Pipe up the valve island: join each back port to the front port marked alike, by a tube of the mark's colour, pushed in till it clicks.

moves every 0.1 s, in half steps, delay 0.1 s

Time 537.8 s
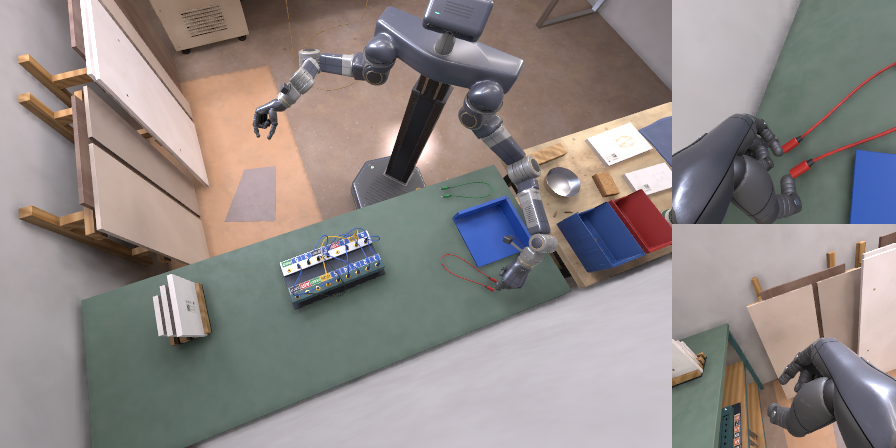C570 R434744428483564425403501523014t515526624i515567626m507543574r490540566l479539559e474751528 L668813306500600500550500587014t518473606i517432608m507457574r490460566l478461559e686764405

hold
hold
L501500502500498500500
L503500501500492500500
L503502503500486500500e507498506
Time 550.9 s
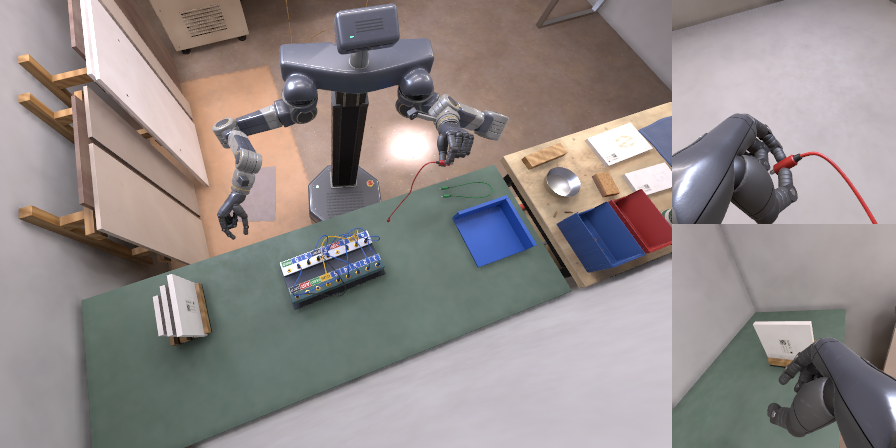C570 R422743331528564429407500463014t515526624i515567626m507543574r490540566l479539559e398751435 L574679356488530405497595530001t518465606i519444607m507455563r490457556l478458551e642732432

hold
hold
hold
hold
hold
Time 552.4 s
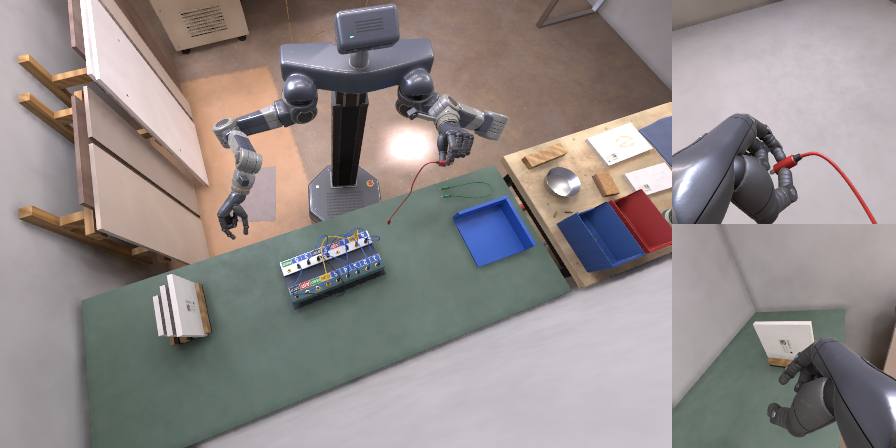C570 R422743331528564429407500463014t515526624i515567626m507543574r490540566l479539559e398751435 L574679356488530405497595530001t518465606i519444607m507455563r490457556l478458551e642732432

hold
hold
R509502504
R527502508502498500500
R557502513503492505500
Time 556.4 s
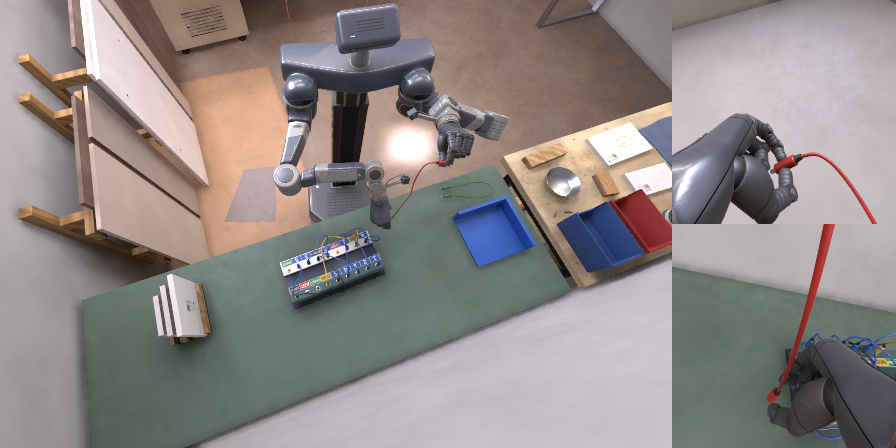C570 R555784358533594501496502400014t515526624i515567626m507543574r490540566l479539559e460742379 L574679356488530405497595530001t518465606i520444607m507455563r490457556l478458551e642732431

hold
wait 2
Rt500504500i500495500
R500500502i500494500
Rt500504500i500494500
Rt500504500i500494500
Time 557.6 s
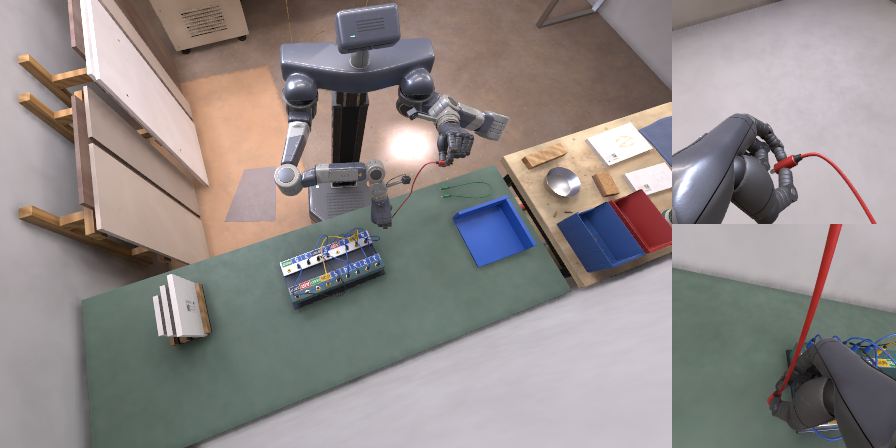C570 R555784358533594501496502400001t515534624i516556626m506543574r490540566l479539559e460742379 L574679356488530405497595530001t518465606i520444607m507455563r490457556l478458551e642732431

R498500500t500502500i500496499
Rt500506498i501490497m500500498r500500499l500501499e500490498
R498500502t501510496i502486495m500500497r500500497l501500497
Rt501512496i502486495m500500497
Rt501511497i502488496m500500497r500500497l501500497
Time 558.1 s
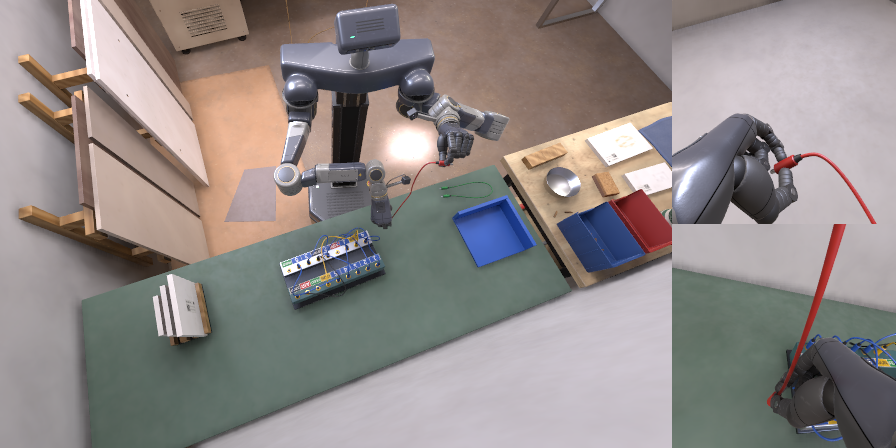C570 R555784358533594501496502400000t515536624i516554625m507543573r490540565l479539558e460741379 L574679356488530405497595530001t518465606i520444607m507455563r490457556l478458551e642732431

Rt501512496i502487495m500500497r500500497l501500497
R498500502m500500497
Rt501510497i502490497m500500497r500500497l500500498
Rt500508498i501492498m500500497r500500497l500500498 Lt504485492i503515489
Rt500506498i501493498m500500497r500501498l500501498
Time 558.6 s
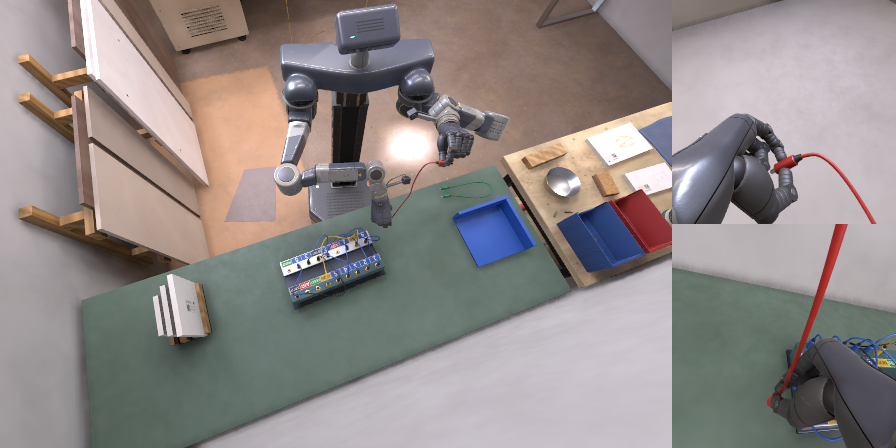C570 R555784358533594501496502400000t515536624i516553625m507543568r490540560l479539554e460741379 L574679356488530405497595530001t518465606i520444607m507455563r490457556l478458551e642732431

Rt501506499i501494498m500501498l500501499
Rt501505499i501495498m500501500r499502500l500501501
Rt501505499m500500502r499501502
Rt501504499i501496499m500500503l500500503 Li503514491
Rm500500504r500499503
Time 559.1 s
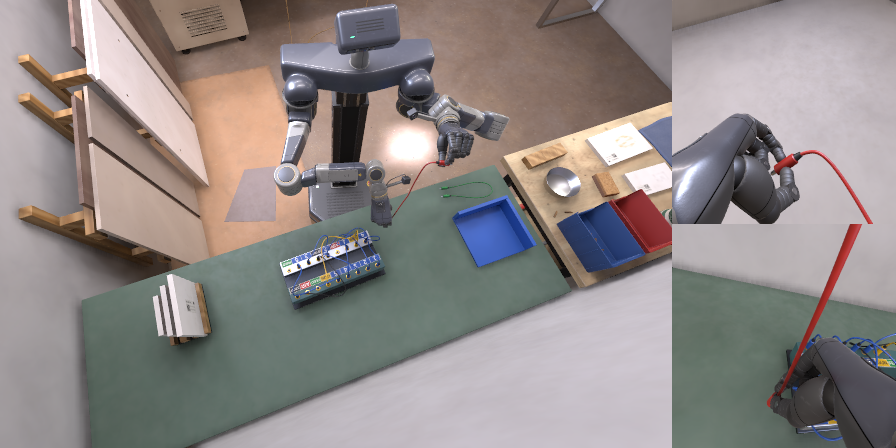C570 R555784358533594501496502400000t515535625i516553626m507544566r490542559l479540553e460741379 L574679356488530405497595530001t520465606i519444607m507455563r490457556l478458551e642732431

Ri500496499m500500503l500499502
R498498502t500503499m500500503r500499502l500499502 L494498501
R493488496r500500502 L487494493
R486476491 L477490483
R468462478i501497499m500500501l501500501 L456486466
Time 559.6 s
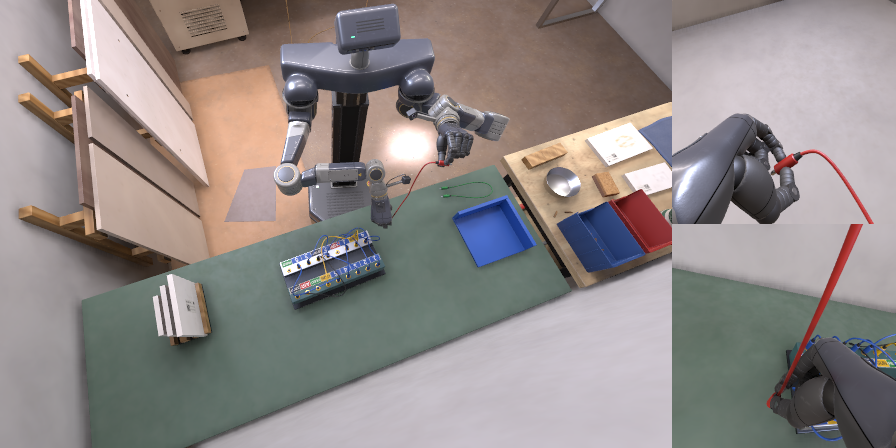C570 R554782357533594500496502400000t515535625i516554626m507544571r490541563l478539557e459740379 L573678354488530405497595530001t520465606i519444607m507455563r490457556l478458551e640730428

R449452464r500500501 L436482447e463466438
R430450447500500502500 L417484432e445464424
R416456436i500497499 L409490422e432472419
R409464430498500502500 L405498419e421482421
R406474428497500503500m500500501 L405504419e418490428
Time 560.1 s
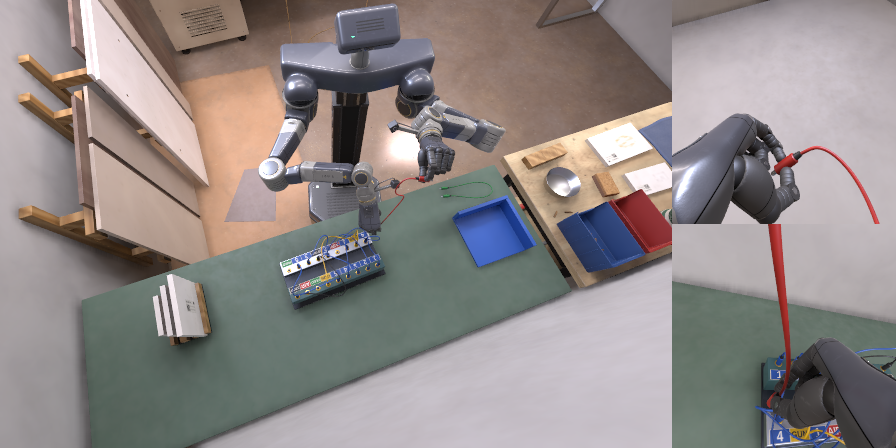C570 R540771345532595500496502400000t514535625i517554626m507544572r490541564l479539558e446736382 L555675339488530405497595531001t520465606i519444607m507455563r490457556l478458551e628722411

R406482428 L407508420e417492438
R406488428500500502500 L409512422e418498447
R404494427499500504500 L409518422e414506452
R404496427497500503500 L409526420e409514457
R404500427 L409536422e406520462
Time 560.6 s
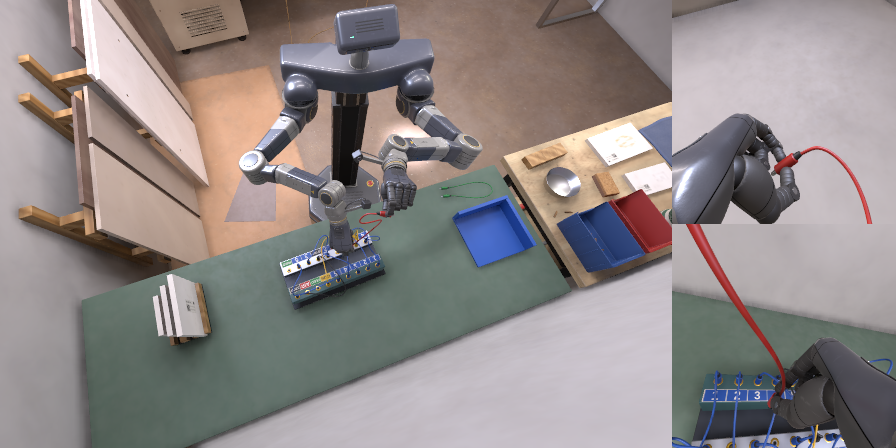C570 R511767322529596499496500400000t514535625i516554626m507544572r490541564l479539558e429736389 L528678313488530405497595531001t520465606i519444607m507455563r490457556l478458551e598721392

R404506427498500502500 L412544425t501485492e408522471
R404512427497500503500 L419556431e415526479
R406516428 L430568439e422532484
R411526431497500503500 L443574452e440536493
R418540436 L459574464e456536496
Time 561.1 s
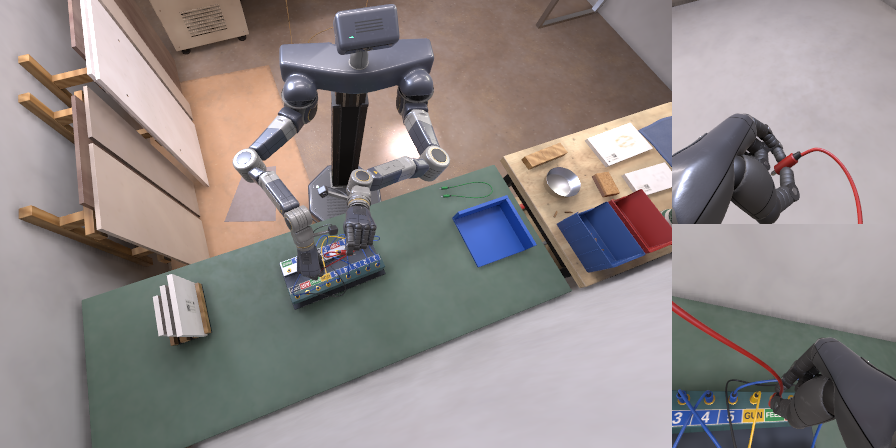C570 R487769303527596498496499400000t514535625i516554626m507544573r490541564l479539558e426738392 L508691295488530405497595531001t520465606i519444607m507455563r490457556l478458551e579726387

R433550450 L476556480e476528499
R451556464 L489536493
R471556483 L496516501
R489546495
R496532499 L499498504
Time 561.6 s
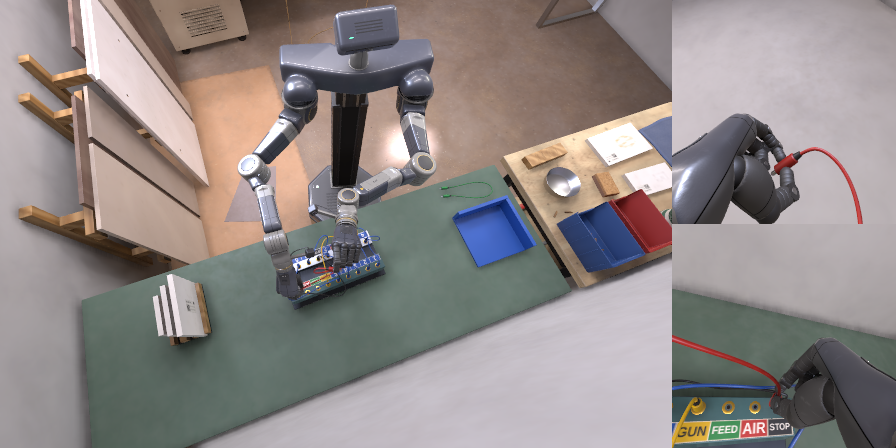C570 R471783291526596498496499400000t514535625i516554626m507544573r490541564l479539558e429745391 L501704290488530405497595530001t520465606i519444607m507455563r490457556l478458551e572732386

R498520502500500502500
hold
hold
R498500502
hold
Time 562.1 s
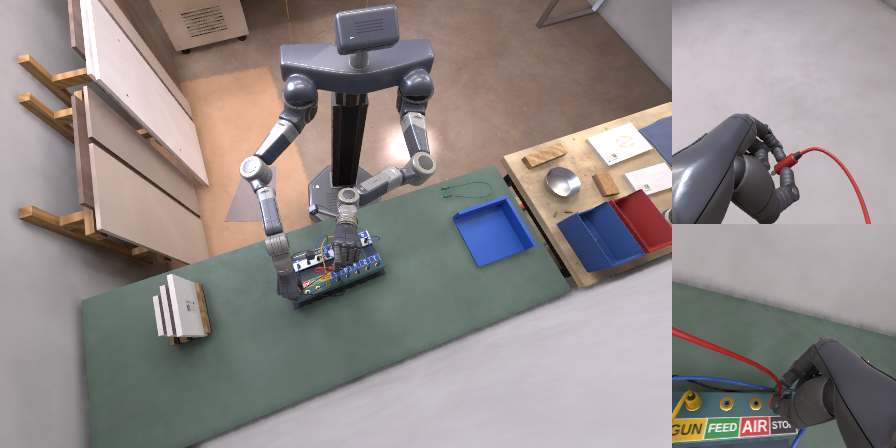C570 R471788290525597497497498400000t514535625i516554626m507544573r490541564l479539558e429748391 L502704290488530405496595530001t520465606i519444607m507455563r490457556l478458551e572733386

hold
hold
L495498503
L493498503t500485492
hold
hold
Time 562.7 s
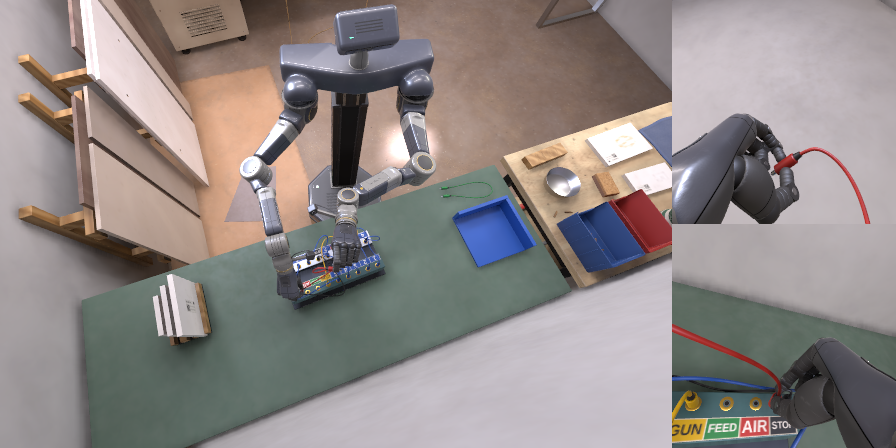C570 R471788290525597497496498400000t514535625i516554626m507544573r490541564l479539558e429748391 L501704290488530405496595530001t519465606i519444607m507455563r490457556l478458551e572732386

hold
hold
hold
R503502503501500496500
R509504504500500492500
R516506504500500490500
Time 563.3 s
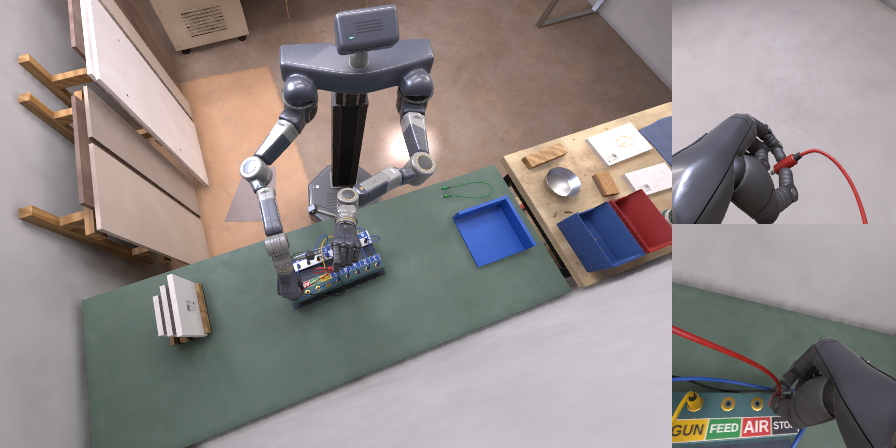C570 R472788290527596498496499400000t514535625i516554626m507544573r490541564l479539558e429748391 L501704290488530405496595530001t518465606i519444607m507455563r490457556l478458551e572732386

R518506504500500490500
R514506503 L497500503
R505506503498500498500
hold
hold
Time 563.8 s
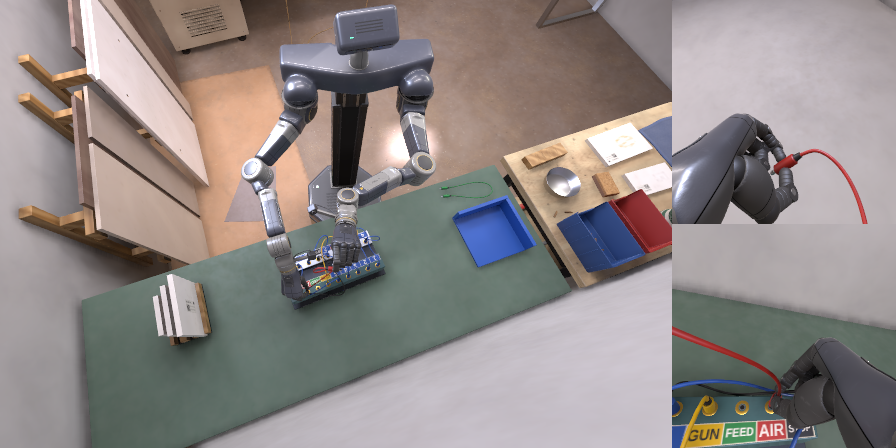C570 R475790291533594498496499400000t514535625i516554626m507544573r490541564l479539558e430751391 L501704290488530405496595530001t518465606i519444607m507455563r490457556l478458551e572732386

hold
hold
hold
R500498502
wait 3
R499502504
R497504503
R497508503500500502500
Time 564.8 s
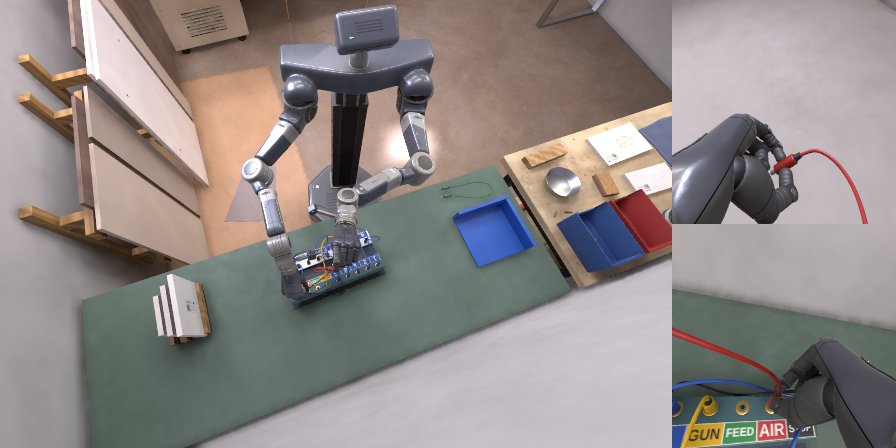C570 R476790291533594498496499400000t514535625i516554626m507544573r490541564l479539558e430751391 L501704290488530405496595530001t518465606i519444607m507455563r490457556l478458551e572732386

R498510502499500506500e501490496
R500514502499500512500e506488493
R502518502500502516500 L498500502
R502522502501500513500
R497526503
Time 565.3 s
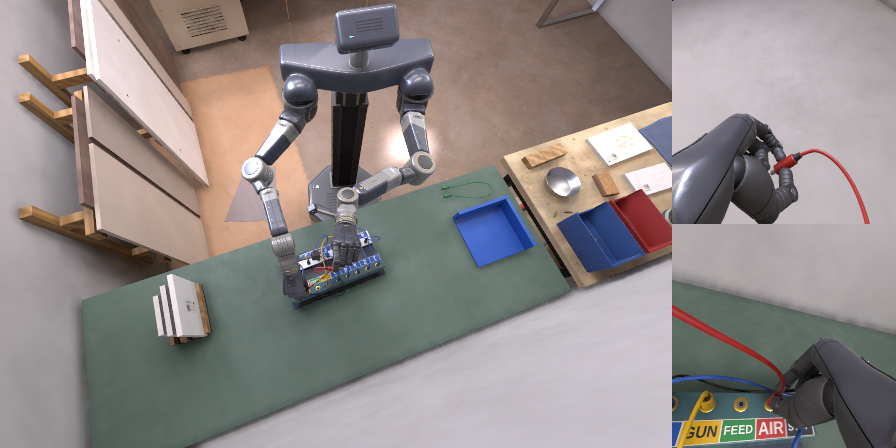C570 R476792291524597496496497400000t515535624i516554626m507544573r490541564l479539558e431749390 L501704290488530405496595530001t518465606i519444607m507455563r490457556l478458551e572732386

hold
hold
hold
hold
R495522503
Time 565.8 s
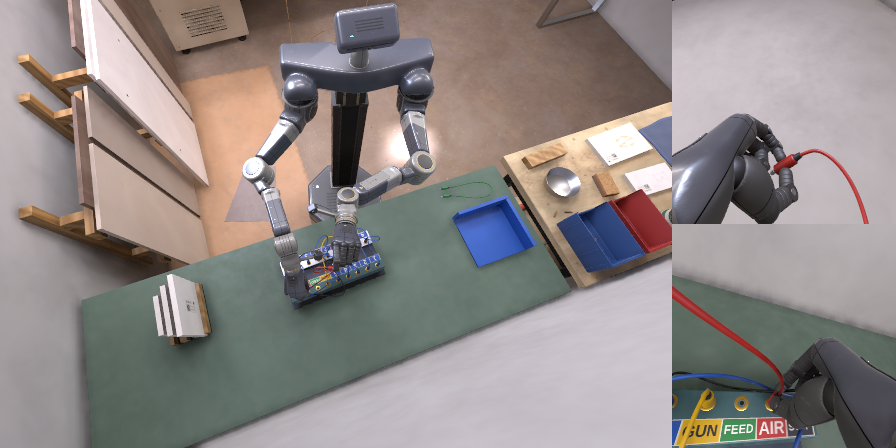C570 R476793291523597496497497400000t515535625i516554626m507544573r490541564l479539558e431749390 L501704290488530405496595530001t518465606i519444607m507455563r490457556l478458551e572732386

hold
hold
R493526503
R491532504
R491538504
R493542505
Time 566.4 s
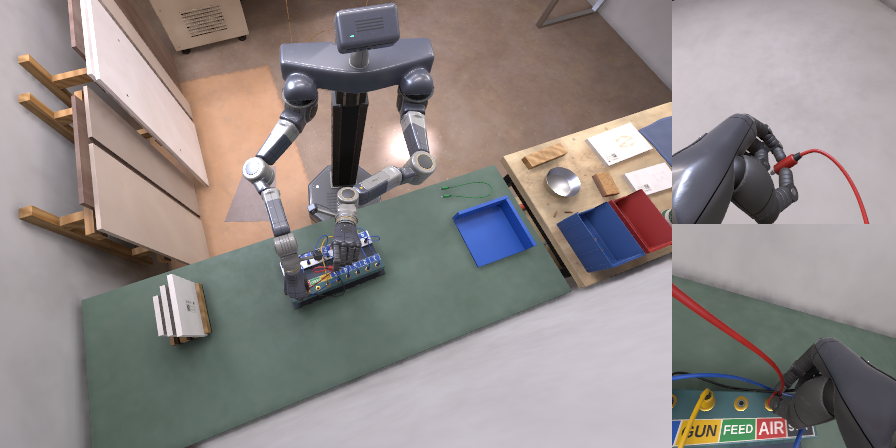C570 R476793291523597496497497400000t516535624i516554626m507544573r490541564l479539558e431750390 L501704290488530405496595530001t518465606i519444607m507455563r490457556l478458551e572732386

R493534503
R495524503
R498510502t499505499i500496499m500500499
R498500500i501496499
R500500500
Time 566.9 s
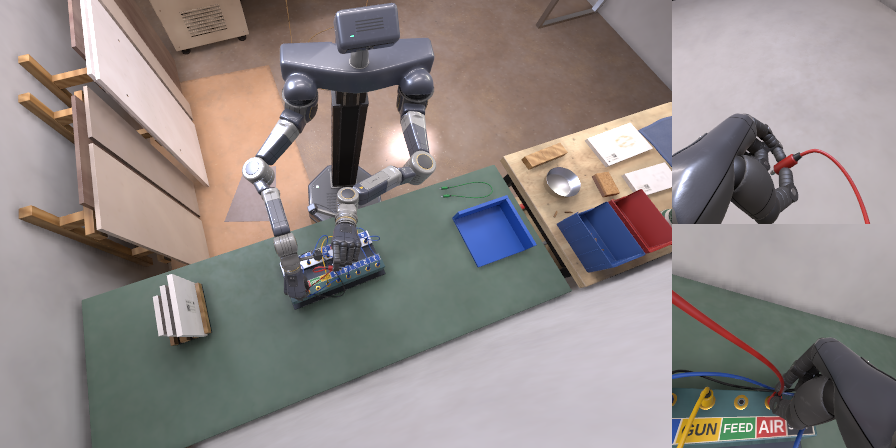C570 R476793291523597497497497400000t515534625i516554626m507544572r490541564l479539558e431750390 L501704290488530405496595530001t518465606i519444607m507455563r490457556l478458551e572732386

R499500504t500504499
hold
hold
hold
R498506502502500500500i500497499
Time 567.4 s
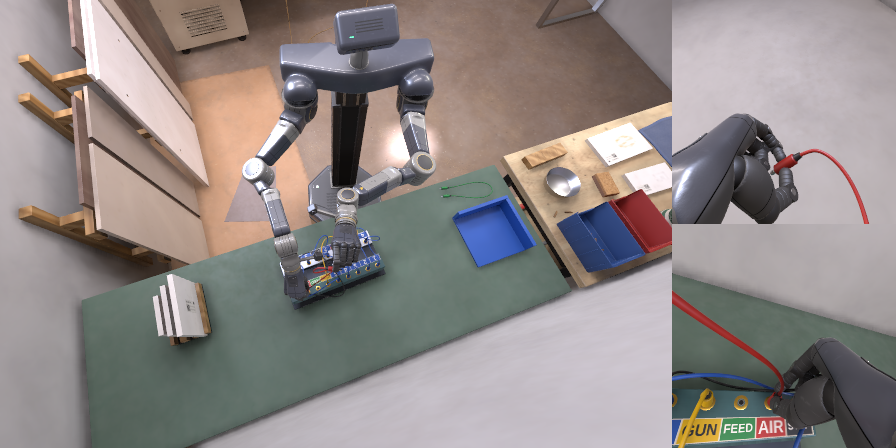C570 R476792291523597497497498400000t515534625i517554626m507544572r490541564l479539558e431749390 L501704290488530405496595530001t518465606i519444607m507455563r490457556l478458551e572732386

R498510502504500501500m500500501
R497516503
R495522503
R495522503
R495522503504502501500
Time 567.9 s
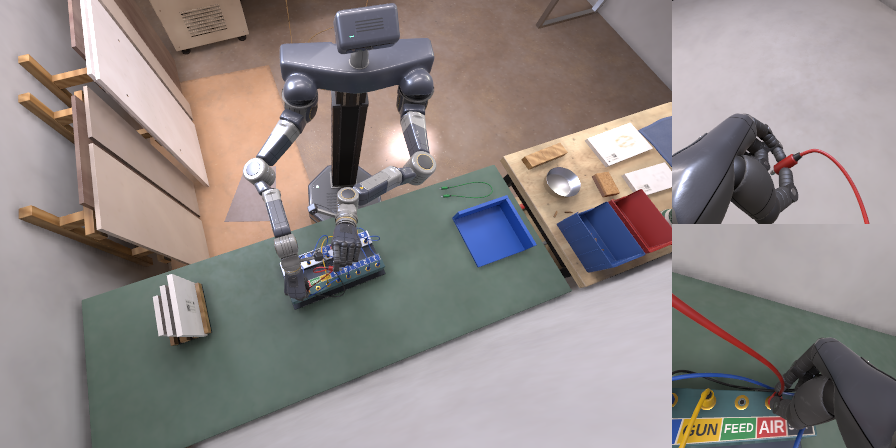C570 R476793291523597498497499400000t515534625i516554626m507544572r490541564l479539558e432749390 L501704290488530405496595530001t518465606i519444607m507455563r490457556l478458551e572732386

hold
hold
R493526503
R491530502
R491536504
R491544504
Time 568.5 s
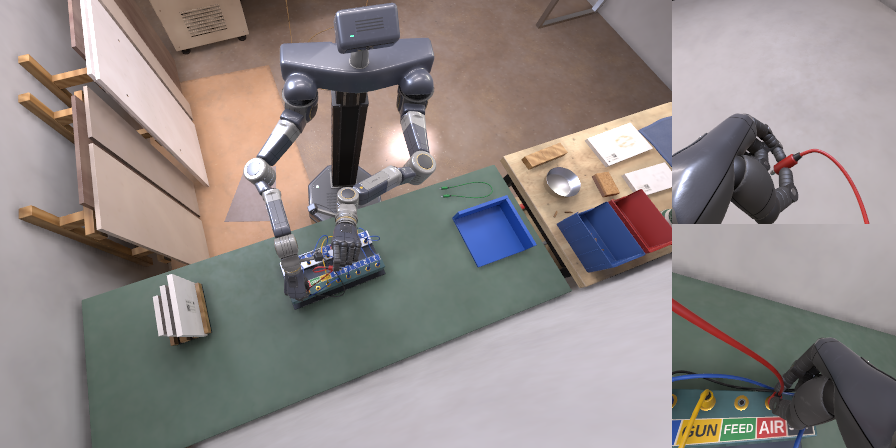C570 R476793291523597498496499400001t516533625i516555626m507544573r490541564l479539558e432750390 L501704290488530405496595530001t518465606i519444607m507455563r490457556l478458551e572732386

hold
hold
R497500503e498492500
R499486504
R500478502
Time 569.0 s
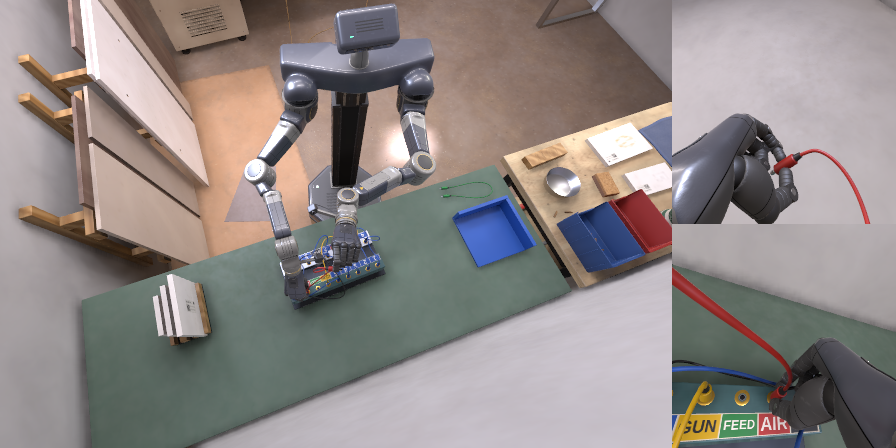C570 R475797291521598499496500400003t515533625i516557627m506544573r490541564l479539558e432750390 L501704290488530405496595530001t518465606i519444607m507455563r490457556l478458551e572732386

R500474500
R500480502
hold
hold
hold
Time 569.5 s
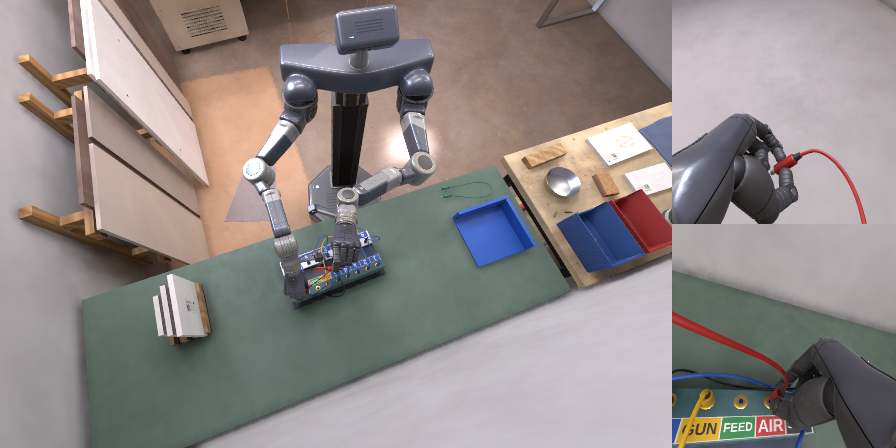C570 R476793291522598500496500400003t515533625i516557627m507544573r490541564l479539558e432748389 L501704290488530405496595530001t518465606i519444607m507455563r490457556l478458551e572732386

hold
hold
R499504504
R499508504
R497510503
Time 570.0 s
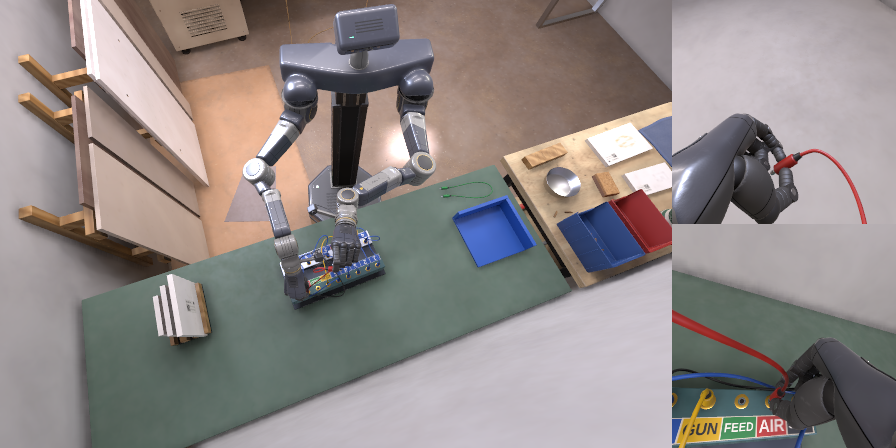C570 R476793291522598500496501400003t515533625i516557627m507544573r490541564l479539558e432748389 L501704290488530405496595530001t518465606i519444607m507455563r490457556l478458551e572732386

R496510501
R498512502 Lt501484491
R500514502
R497520503
R497524503
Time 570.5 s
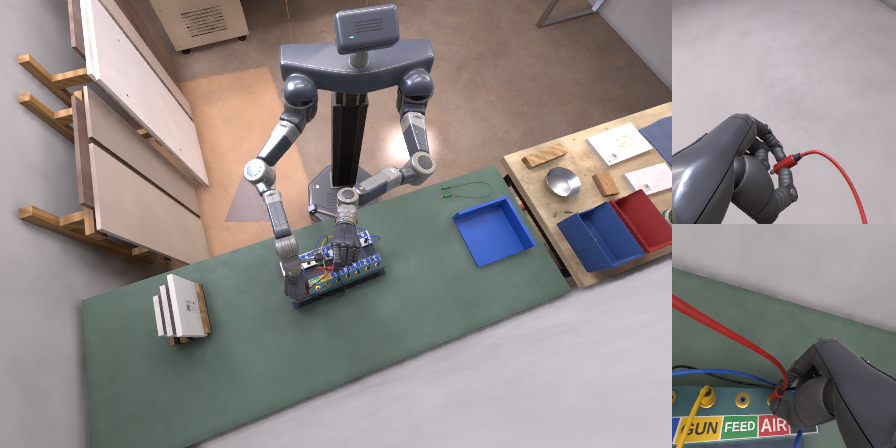C570 R476796291522598499496500400002t515533625i516556627m507544573r490541564l479539558e432750390 L501704290488530405496595530001t518465606i519444607m507455563r490457556l478458551e572732386

hold
hold
R493502503
R493494503
R495496503
